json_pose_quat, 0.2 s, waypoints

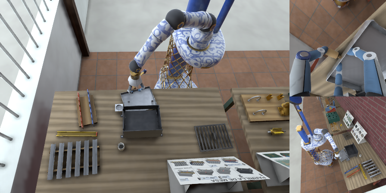R 315 -447 17, -1 0 -100, 97 23 -1, 51, tips 0 -36 146, 26 19 145, -26 20 145. Base. Camera 981 -482 1114, -48 8 -87, 6 100 6
{"arm": {"position": [0.315, -0.447, 0.017], "rotation": [0.004, -0.619, -0.785, 0.003], "gripper": 0.051, "thumb": [0.000, -0.036, 0.146], "index": [0.026, 0.019, 0.145], "middle": [-0.026, 0.020, 0.145]}, "base": [0.000, 0.000, 0.000]}

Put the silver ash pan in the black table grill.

{"arm": {"position": [0.315, -0.447, 0.016], "rotation": [0.005, -0.619, -0.785, 0.004], "gripper": 0.035, "thumb": [0.000, -0.013, 0.138], "index": [0.010, 0.002, 0.138], "middle": [-0.011, 0.002, 0.138]}}
